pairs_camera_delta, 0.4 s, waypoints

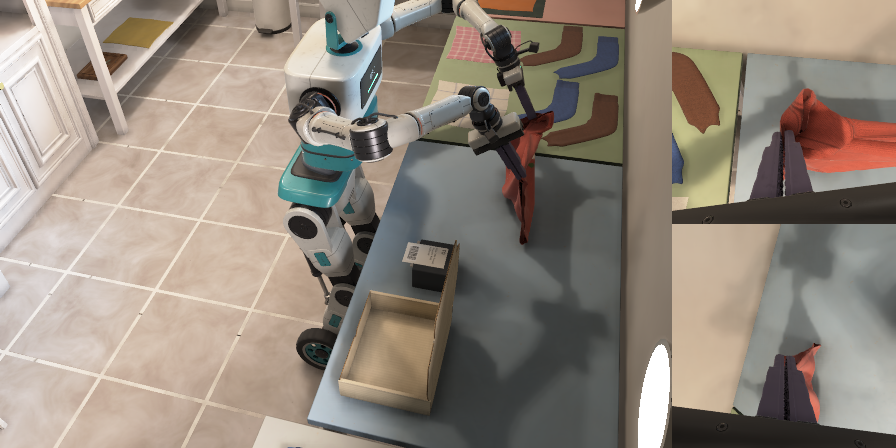R 476 -133 1763, 57 65 51, -81 35 47, 2. L 589 -333 2057, 49 77 41, -17 55 -82, 4. Base. Camera 1452, -7 -72 -69

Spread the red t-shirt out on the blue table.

R: position x=-52 y=+32 z=+55 rotation rx=+1.7 ry=-2.8 rz=+4.2 grip=-2 | L: position x=-53 y=+30 z=+54 rotation rx=+2.6 ry=-1.9 rz=+3.0 grip=-4 | base forward=+0 left=+0 turn_left=+0.0
